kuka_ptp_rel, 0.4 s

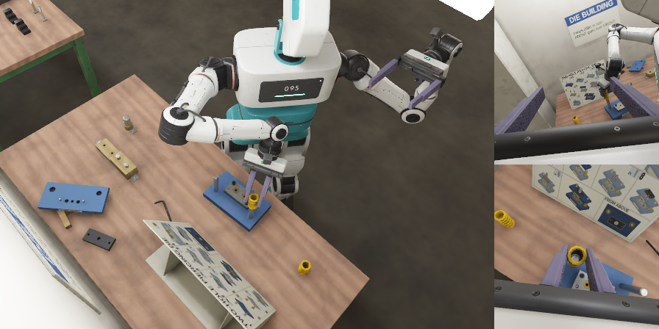R joints 110 28 -107 130 -106 94 132, 412 -150 163, 46 -27 -85, -51 -86 0, 34. L joints 29 52 52 130 -53 92 -8, 282 251 491, 51 -85 -15, -85 -47 -22, 128. Torso joints 404. Base. Camera 964 -344 1283, -52 15 -84, 16 98 7

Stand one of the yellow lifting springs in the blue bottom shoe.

R: PTP_REL {A1 -6.71, A2 -2.34, A3 -7.20, A4 -1.22, A5 -10.00, A6 -3.29, A7 4.64}
R: GRIP(0.3)
L: PTP_REL {A1 0.05, A2 0.09, A3 -0.09, A4 -0.03, A5 -0.01, A6 -0.08, A7 0.01}
